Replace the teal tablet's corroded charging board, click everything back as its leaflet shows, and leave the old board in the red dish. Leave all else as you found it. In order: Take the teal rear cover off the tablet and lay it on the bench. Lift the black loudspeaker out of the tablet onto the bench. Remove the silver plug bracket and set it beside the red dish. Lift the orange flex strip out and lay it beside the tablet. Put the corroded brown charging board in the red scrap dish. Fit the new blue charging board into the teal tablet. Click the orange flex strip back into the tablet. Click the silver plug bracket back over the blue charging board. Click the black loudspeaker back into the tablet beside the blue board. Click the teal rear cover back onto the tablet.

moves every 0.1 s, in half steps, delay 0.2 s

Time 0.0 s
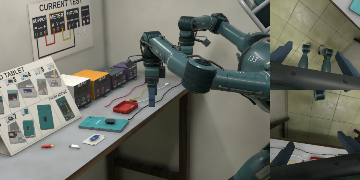C519 R555632678500600499490499400110e598589737 L515633599500600500511500599110e545590530

hold
B503498500
B512492500
B523485500
B535478500
B544472500
B549468500
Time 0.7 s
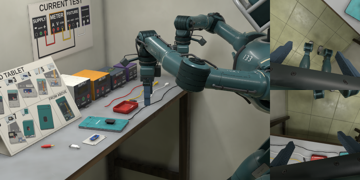C519 R549632682500600499490499400110e594589741 L509633603500600501511499599110e541590533

B552466501
B552467501
B549468500
B543472500
B534478500
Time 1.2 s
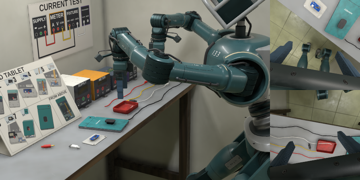C519 R524632702500600499490499400110e570589760 L485633623500600500511500599110e517590552

B524485500
B512492500
hold
hold
hold
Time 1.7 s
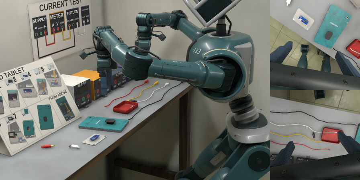C519 R511633712500600499490499400110e554589772 L472633633500600500511500599110e502590564

hold
hold
hold
R480508480493512496460 L500510506500484500460
R458518459485526491460 L500522515500470500460
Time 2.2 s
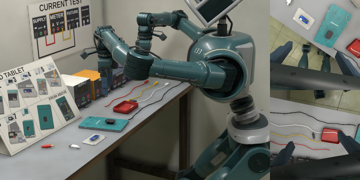C519 R512632712500600499490499400110e555589772 L472633633500600500511500599110e502590564

R448524450483532490460 L499528519500464500460
R450522451485532489460 L501526518500464500460
R450520451483532490460 L503524518500462500463
R448520452483532490460 L501524518500462500500
R448520452483532492460e464504474 L499526519500464500500
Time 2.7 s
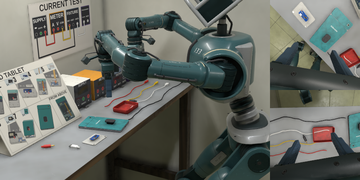C519 R501637702506599486467489406074e545590767 L473638637500600500483500599078e501591566

R448520452483530492460 L500526516500464500500
R450520451483530492460 L502526516500464500500e497502511
R448520452483532492460 L500524516500464500500
R448520452483532490466 L500524516500464500500
R448520452481532490500 L500526515500464500500
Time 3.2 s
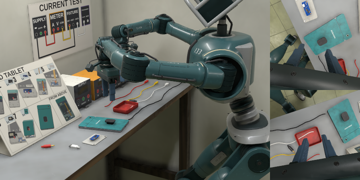C519 R487642689509595469440480422029e535592760 L473645641500600500451500587054e500593570

R446522450481532492500 L500528515500462500500
R448522452483532492500 L500528516501462502500
R449522453483530492500 L500528516501464502500
R451522455483532490500 L500530515500464500500
R454522458483532490500e482518478 L500530515500464500500
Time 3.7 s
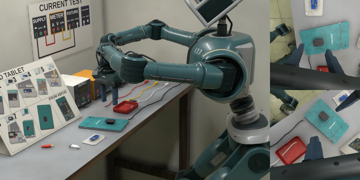C519 R473648676506588452419476447000e526598752 L473652646500600500425500566054e498595574

R457520462483532492500 L502530514500464500500
R459522463483532492500 L501530512500462500500
R459522463483532490500 L499530513500466500500e497506513
R458522466483530490500 L500520508500480500500
R460522465483530492500
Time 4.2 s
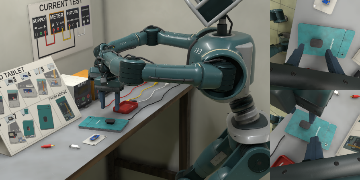C519 R461654666497579439405478476000e521604746 L473660649500600500407500537054e497599577

R460522465483532492500
R462520466483530492500
R477514481488518495500
R490504494
R498500501500502500500
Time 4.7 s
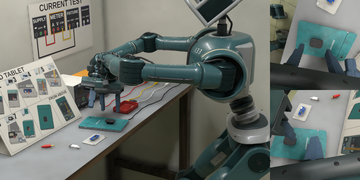C519 R450659657486570430401485505000e517610740 L473662650500600500405500532054e497599579

L500500500500498500500
hold
hold
R496526501 L498526501
R490554503 L495550503
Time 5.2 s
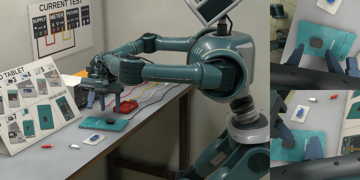C519 R449660657485570430401486507000e517611740 L473662650500600500405500531054e497599579

R488564503500498500500 L495556503500502500500
R490554503 L495542503
R496540499 L498532501
R497528497 L498526501
R497522495 L500514500
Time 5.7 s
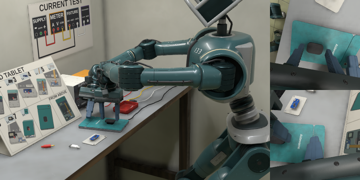C519 R447672658486570430401486506000e516618737 L472673651500600500405500532054e496604580

R501528496
R503536497
R503544497 L498502501
hold
hold
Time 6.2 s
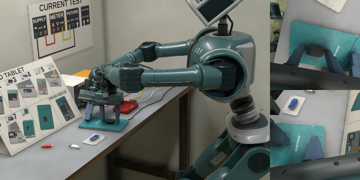C519 R446674656484568428402484507000e516621735 L472675650500600500405500532054e496606580

hold
hold
hold
L494502500
hold
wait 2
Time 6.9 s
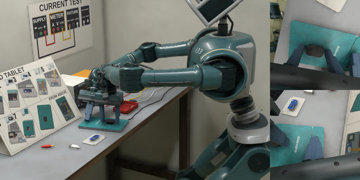C519 R446674656483567428402483507000e516622735 L472675650500600500405500532054e496606580

L498504501502500499460
L498504501502500499460
L496502499500500500460
L496502501500500500460
L496502501500500500490
L496502501499500498490
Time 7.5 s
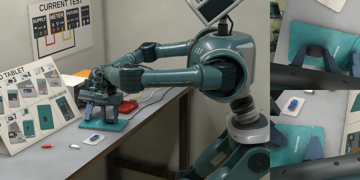C519 R446674656483567428402483507000e516622735 L472675650500600501405499532041e496607580

L496502501500500500490
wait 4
L500492500501500504500
L502484499502500506500
L503484497501500502500
L503490497498500494500
hold
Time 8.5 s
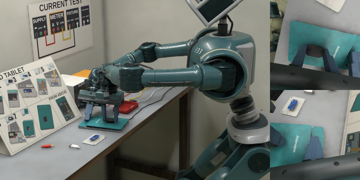C519 R446674656484567428402483507000e516622735 L473673651497600501405497532041e496605579

L498500501499500496500
L498502499
hold
hold
hold
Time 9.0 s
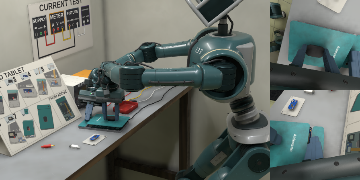C519 R446674656484567428402483507000e516622735 L474672650500600501405500532041e496605579

hold
L496504499
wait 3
L493490481500498500500
L489478457500496500500e507478465
L479480429500492500500
L471494406499492498500
L464504396499490498500
